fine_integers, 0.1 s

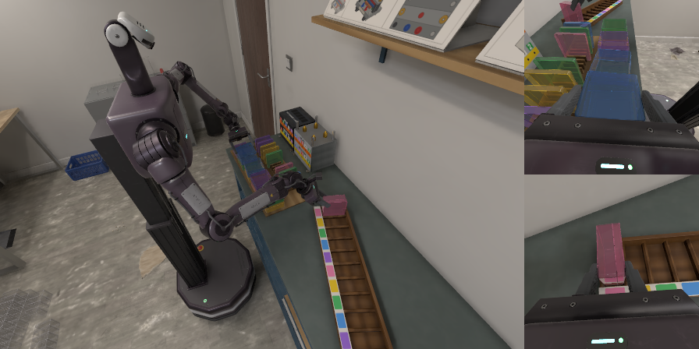R 639 -222 102, 69 -19 -70, -26 -96 0, 41. L 377 279 117, 15 -87 -47, -99 -12 -9, 98. Base. Camera 257 -844 943, 13 72 -68, 96 -26 -10
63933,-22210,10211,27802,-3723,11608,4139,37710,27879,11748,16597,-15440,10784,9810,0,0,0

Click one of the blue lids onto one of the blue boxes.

63972,-22222,10137,27820,-3716,11580,5639,37815,28056,11049,16603,-15396,10879,8900,5,4,1
